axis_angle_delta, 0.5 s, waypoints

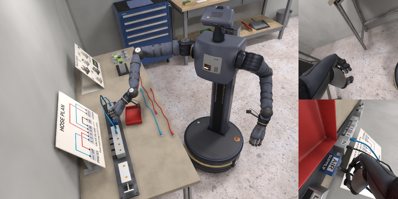R 708 -428 937, 53 -73 -43, 81 59 0, 0, tips 17 36 106, 19 54 108, 7 45 63, -10 43 56, -22 42 51. L 201 363 659, 0 0 -100, -100 0 0, 15, tips 15 -32 124, 21 -62 125, 4 -62 126, -12 -63 122, -28 -65 109. Base. Camera 1255 518 1936, -53 -53 -66, -61 78 -13

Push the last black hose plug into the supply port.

right position: -0.8 0.9 -0.3; rotation: 0.76 0.65 -0.05 4.1; gripper: 0.1; thumb: 0.4 2.5 -1.8; index: 0.5 -2.3 -1.8; ring: -0.1 0.0 0.1; little: 0.1 -0.1 0.1
left position: 0.0 0.0 0.0; gripper: 1.5; thumb: 0.0 0.1 0.1; index: 0.0 0.0 0.0; middle: 0.0 0.0 0.0; ring: 0.0 0.0 0.0; little: 0.0 0.0 0.0
base: 0.0 0.0 0.0
